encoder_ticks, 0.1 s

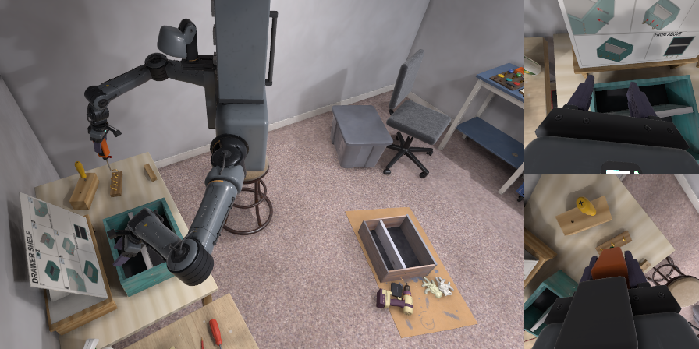R joints 95 22 -107 66 -68 -1 141, 662 -195 1152, 25 -3 -97, -12 -99 0, 46. L joints 81 79 -109 130 -39 -50 -49, 449 360 1115, 63 13 -77, 21 -98 0, 60. Torso joints 786. Base. Camera 3 996 2222, -7 -69 -72, -100 4 5
3126,2303,825,2795,1273,2039,3657,46,2974,2949,811,3523,1605,1481,1496,60,786,0,0,2048

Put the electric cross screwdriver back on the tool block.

3127,2301,826,2794,1271,2039,3658,36,2974,2949,811,3522,1605,1482,1495,60,786,23,11,2094
